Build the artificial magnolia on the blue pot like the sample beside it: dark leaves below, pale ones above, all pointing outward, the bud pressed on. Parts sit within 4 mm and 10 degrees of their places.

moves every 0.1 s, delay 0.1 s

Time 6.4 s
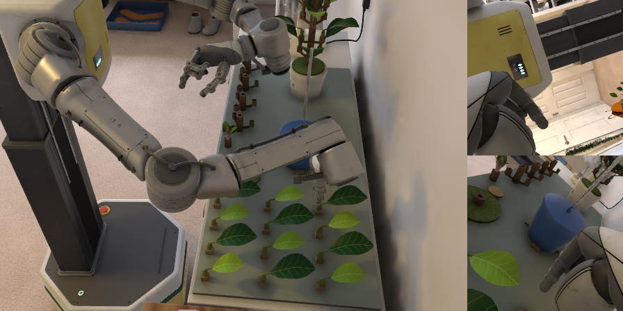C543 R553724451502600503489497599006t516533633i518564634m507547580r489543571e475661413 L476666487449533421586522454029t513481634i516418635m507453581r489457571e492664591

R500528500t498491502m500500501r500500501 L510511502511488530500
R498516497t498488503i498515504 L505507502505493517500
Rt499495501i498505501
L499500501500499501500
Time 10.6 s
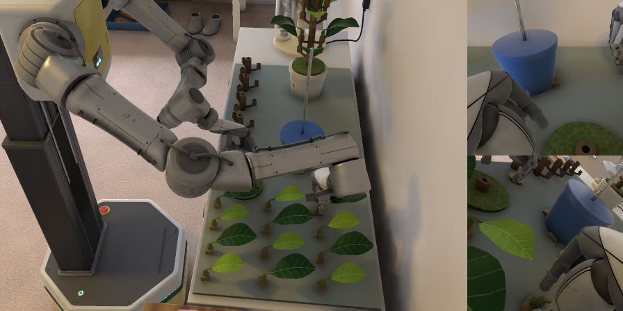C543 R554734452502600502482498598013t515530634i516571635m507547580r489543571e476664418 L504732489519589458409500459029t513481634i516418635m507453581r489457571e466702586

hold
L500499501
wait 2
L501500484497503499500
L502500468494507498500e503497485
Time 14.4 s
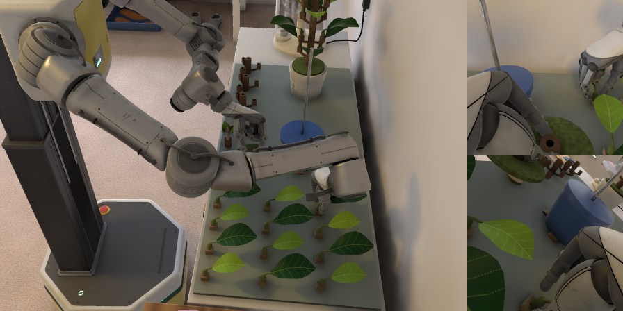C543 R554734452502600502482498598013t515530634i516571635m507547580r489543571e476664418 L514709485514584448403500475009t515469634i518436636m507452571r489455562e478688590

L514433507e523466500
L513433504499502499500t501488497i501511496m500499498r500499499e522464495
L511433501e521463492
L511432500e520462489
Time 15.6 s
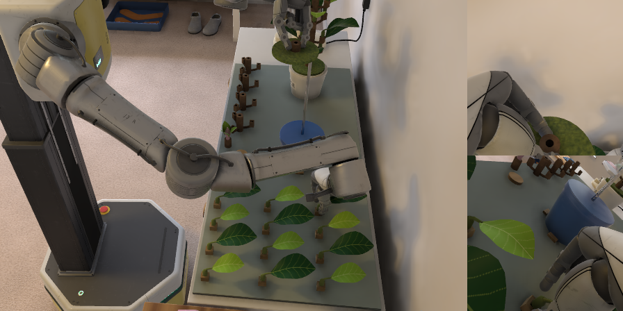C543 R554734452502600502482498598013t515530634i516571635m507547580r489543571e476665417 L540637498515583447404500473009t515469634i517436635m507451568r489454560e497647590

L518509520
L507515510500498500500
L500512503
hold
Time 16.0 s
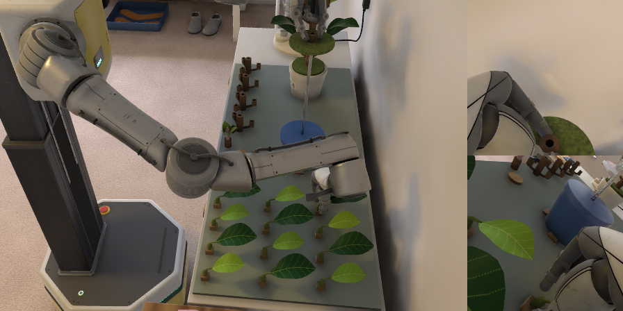C543 R554734452502600502482498598013t515530634i516571635m507547580r489543571e476665417 L547640504517584448405500469009t515469634i517436635m507451568r489454560e496649594

hold
L499499502
hold
hold
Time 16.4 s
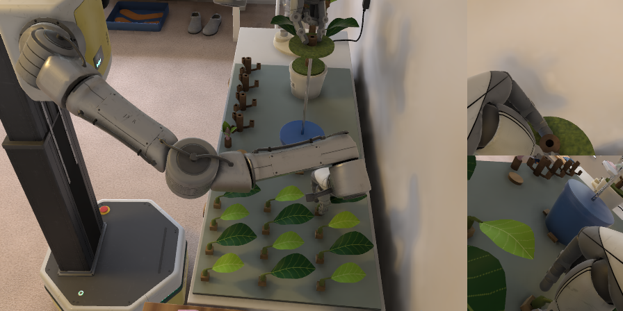C543 R554734452502600502482498598013t515530634i516571635m507547580r489543571e476665417 L547641504517584448405500469009t515469634i517436635m507451568r489454560e496650594

hold
L498499502
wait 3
L500500502
L501502502500500499500
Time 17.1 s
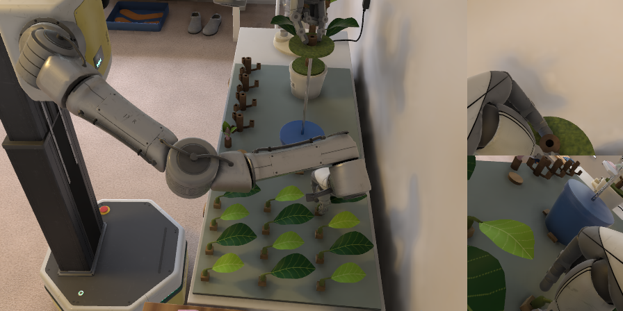C543 R554734452502600502482498598013t515530634i516571635m507547580r489543571e476665417 L547641505517584448405500469009t515469634i517436635m507451568r489454560e496650594

L500505502
L499509502
L498518502
L498528501e494518507
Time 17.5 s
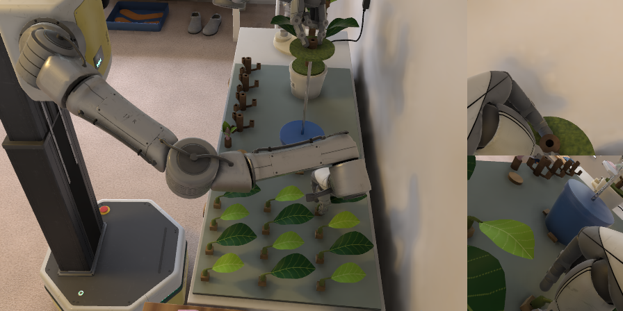C543 R554734452502600502482498598013t515530634i516571635m507547580r489543571e476665417 L547645505518583448405501469009t515469634i517436635m507451568r489454560e495652595

L499541501e491525508
L499548501e488530509
L498553501e486534508
L498553501e486532507
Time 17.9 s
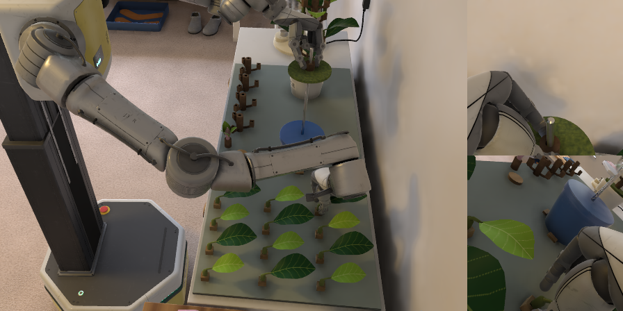C543 R554734452502600502482498598013t515530634i516571635m507547580r489543571e476664417 L547665505518583448405501469009t515469634i517436635m507451568r489454560e490665599

L499553501e485531507
L499553502e484530506
L499553502e483529505
L499553501e483528504
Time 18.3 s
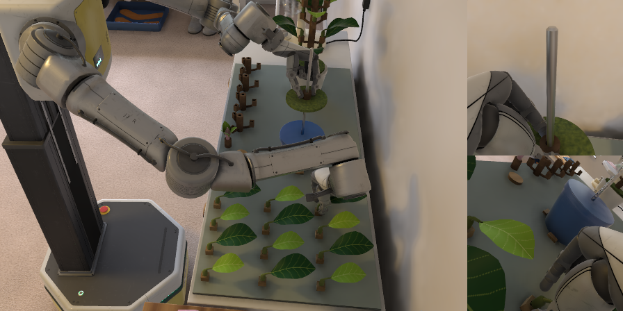C543 R554734452502600502482498598013t515530634i516571635m507547580r489543571e476664417 L547685505518584448405501469009t515469634i517436635m507451568r489454560e486674601

L499552501e483526502
L498550501e484524501
L498540501e487518500
L498528501e491512500
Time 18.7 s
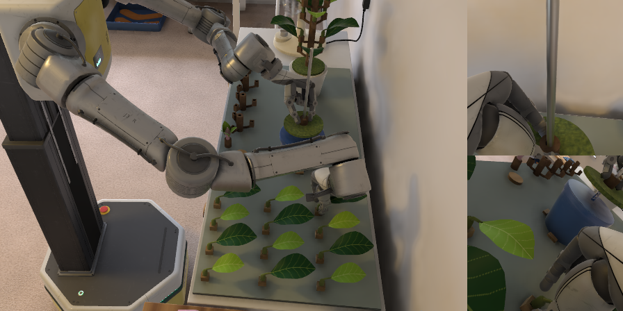C543 R554734452502600502482498598013t515530634i516571635m507547580r489543571e476664417 L547706505518584448405501469010t515469634i517436635m507451568r489454560e479685602

L499513501
L499504502
hold
hold
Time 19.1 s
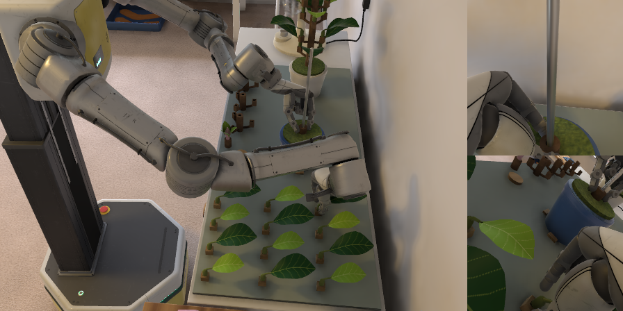C543 R554734452502600502482498598013t515530634i516571635m507547580r489543571e476664417 L547712505518583448405501469010t515469634i517435635m507451568r489454560e476689602

hold
hold
L499498501
hold
L499498501
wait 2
Lt501494498i501506498
L499500501t500501500i500501500
Li500499500
hold
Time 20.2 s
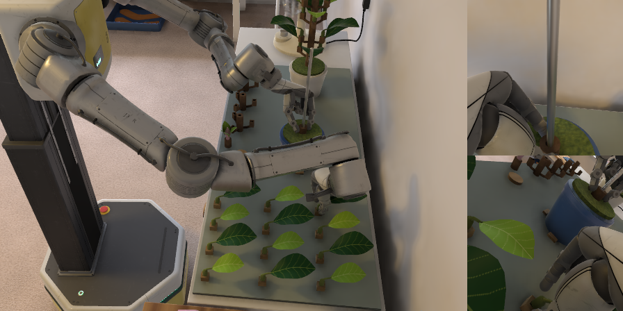C543 R554734452502600502482498598013t515530634i516571635m507547580r489543571e476664417 L547712505518584448405501469012t515471635i517434636m507451568r489454560e476689602

Lt500501500i500499500
Li500499500
L498498500t499505500i499495500m500500501r500500501
L497497501t499506500i499490500m500500502r500502505
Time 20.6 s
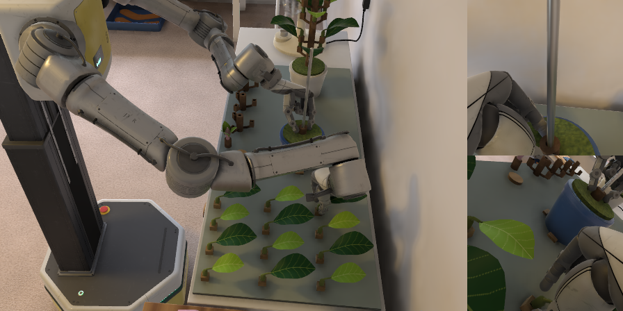C543 R554734452502600502482498598013t515530634i516571635m507547580r489543571e476664417 L547712505518583448405501469015t515472635i517432636m507451568r489454560e476689602

L496492505t499506500i500490500m500502508r500501506
L494485511t500502500m500501505r500501506
L487478520500504500500m500501508r500501506
L478477528501510500500m500500506
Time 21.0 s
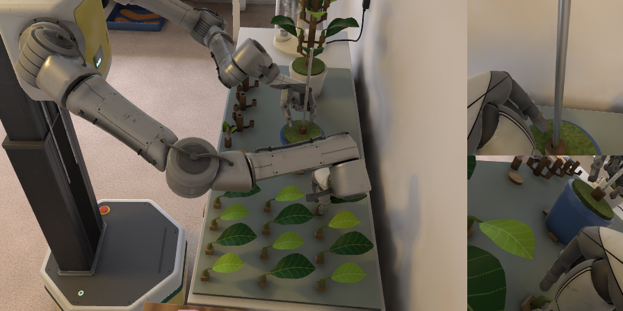C543 R554734452502600502482498598013t515530634i516571635m507547580r489543571e476664417 L544706509517583448404501470024t514477634i517422636m507453575r489456568e476687607

L464484537502520500500r500501503e489482557
L452494541504528501500
L444505540505533501500
L442512537505535501500
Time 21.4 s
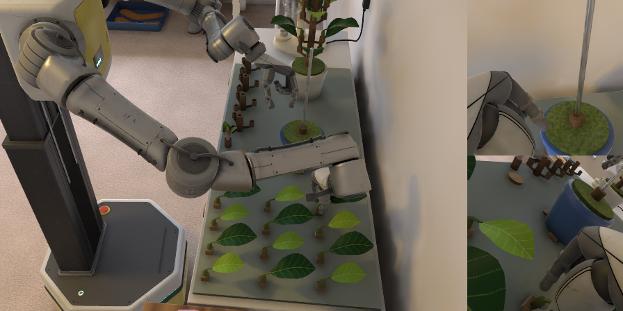C543 R554733452502600502482498598013t515530634i516571635m507547580r489543571e476664417 L526703524499586449400502504023t514477634i517422636m507453580r489457571e468680632

L443521535504532501500e470471557
L448527532503527500500
L461536525502518500500
L476542517501510501500
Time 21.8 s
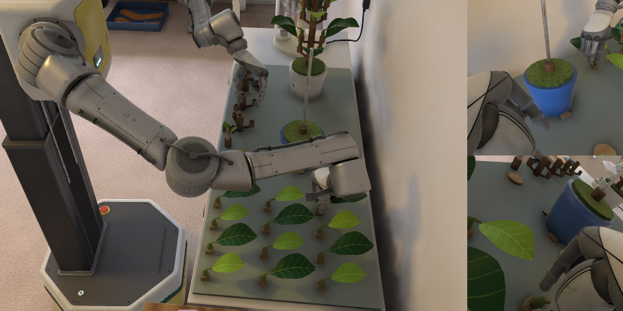C543 R554733452502600502482498598013t515530634i516571635m507547580r489543571e476664418 L506714537483589457408502540023t514477634i517422636m507453580r489457571e456673651

L489539509
L496530503
L498516500
hold
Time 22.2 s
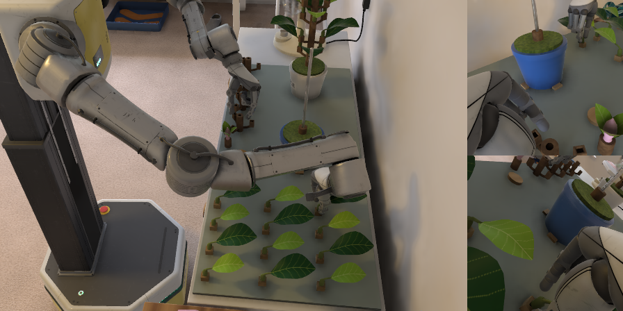C543 R554734452502600502482498598013t515530634i516571635m507547580r489543571e477664418 L503727539480588458410500543023t514477634i517422636m507453580r489457571e451678651

L499500500
hold
L499500500t501497500i500503500
L499503500t501494500i500506500
L499505501501500500500t501494500i499506500
